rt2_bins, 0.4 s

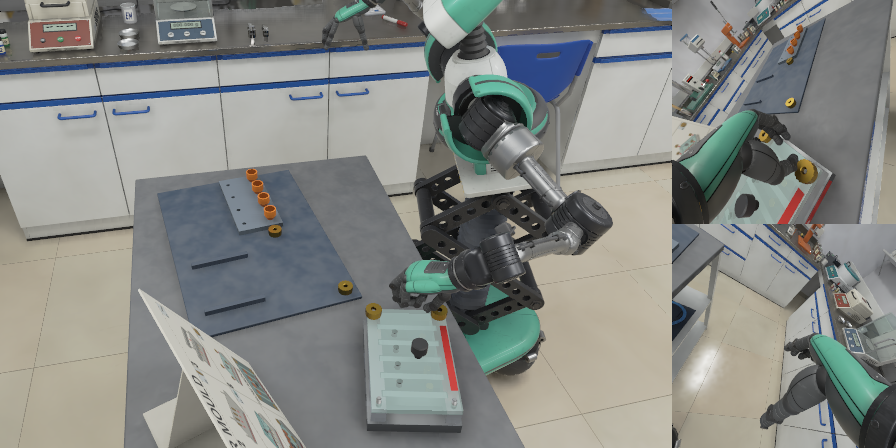R 390 -310 206, 0 0 -100, 100 0 0, 96, tips 15 -12 123, 21 106 124, 4 106 125, -13 107 122, -28 104 102. L 243 616 78, 8 -5 -100, -87 48 -9, 26, tips 22 -33 122, 24 -75 125, 7 -75 125, -10 -40 66, -21 -39 60. Base. Camera 397 1369 844, 0 -79 -61, -100 -2 3

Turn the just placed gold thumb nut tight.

0 128 128 128 128 128 128 0 128 128 128 128 128 128 128 128 128 128 128 128 128 128 128 122 100 128 128 128 128 94 124 134 127 128 128 128 128 128 128 128 128 128 128 128 128 128 129 128
